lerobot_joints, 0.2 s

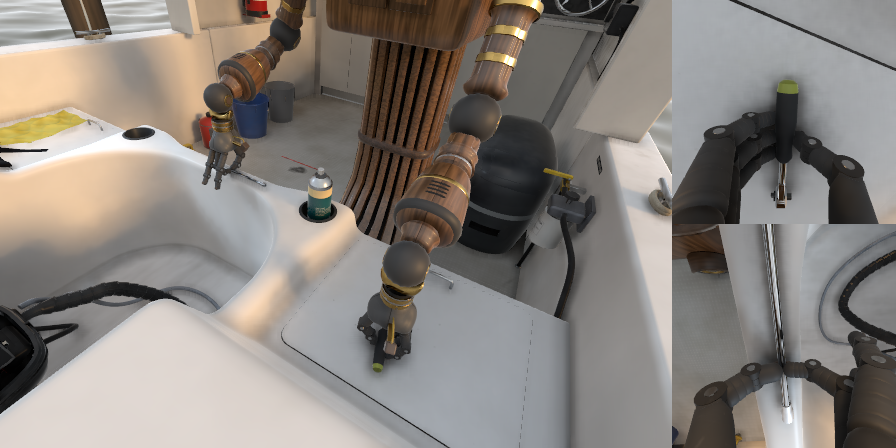R joints -25 30 100 28 -74 5, 287 -401 503, 0 0 -100, 100 1 0, 0, tips 0 -11 128, 23 78 145, 0 7 130, -23 85 142. L joints 17 1 53 1 -68 104, 518 252 438, 2 1 -100, 26 -97 0, 13, tips 0 17 144, 23 -16 146, 0 -14 146, -23 -14 145. Torso joints 641. Camera 889 308 1041, -68 -35 -64, -51 86 7
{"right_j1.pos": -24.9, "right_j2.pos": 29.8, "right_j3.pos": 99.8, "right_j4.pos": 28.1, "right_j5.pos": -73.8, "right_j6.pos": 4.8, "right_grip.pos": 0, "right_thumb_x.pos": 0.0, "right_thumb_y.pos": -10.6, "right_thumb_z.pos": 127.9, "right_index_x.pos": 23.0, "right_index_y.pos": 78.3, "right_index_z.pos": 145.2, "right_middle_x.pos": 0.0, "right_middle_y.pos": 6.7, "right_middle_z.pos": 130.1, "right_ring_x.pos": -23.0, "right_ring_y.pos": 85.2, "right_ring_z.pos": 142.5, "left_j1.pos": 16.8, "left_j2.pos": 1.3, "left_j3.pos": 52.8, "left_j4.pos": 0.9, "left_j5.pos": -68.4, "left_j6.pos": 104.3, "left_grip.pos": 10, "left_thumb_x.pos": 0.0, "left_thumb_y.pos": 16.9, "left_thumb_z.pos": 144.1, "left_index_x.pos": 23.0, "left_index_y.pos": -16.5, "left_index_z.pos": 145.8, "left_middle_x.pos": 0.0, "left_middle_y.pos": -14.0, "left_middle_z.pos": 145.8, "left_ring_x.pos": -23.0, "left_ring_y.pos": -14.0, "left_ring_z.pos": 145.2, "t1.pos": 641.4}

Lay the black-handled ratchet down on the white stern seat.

{"right_j1.pos": -24.9, "right_j2.pos": 29.6, "right_j3.pos": 99.5, "right_j4.pos": 28.0, "right_j5.pos": -73.5, "right_j6.pos": 4.6, "right_grip.pos": 0, "right_thumb_x.pos": 0.0, "right_thumb_y.pos": -12.6, "right_thumb_z.pos": 127.9, "right_index_x.pos": 23.0, "right_index_y.pos": 78.3, "right_index_z.pos": 145.2, "right_middle_x.pos": 0.0, "right_middle_y.pos": 7.7, "right_middle_z.pos": 130.2, "right_ring_x.pos": -23.0, "right_ring_y.pos": 86.2, "right_ring_z.pos": 142.4, "left_j1.pos": 16.9, "left_j2.pos": 1.3, "left_j3.pos": 52.8, "left_j4.pos": 0.9, "left_j5.pos": -68.4, "left_j6.pos": 104.3, "left_grip.pos": 11, "left_thumb_x.pos": 0.0, "left_thumb_y.pos": 18.9, "left_thumb_z.pos": 144.1, "left_index_x.pos": 23.0, "left_index_y.pos": -17.5, "left_index_z.pos": 145.8, "left_middle_x.pos": 0.0, "left_middle_y.pos": -15.0, "left_middle_z.pos": 145.8, "left_ring_x.pos": -23.0, "left_ring_y.pos": -14.9, "left_ring_z.pos": 145.2, "t1.pos": 641.1}
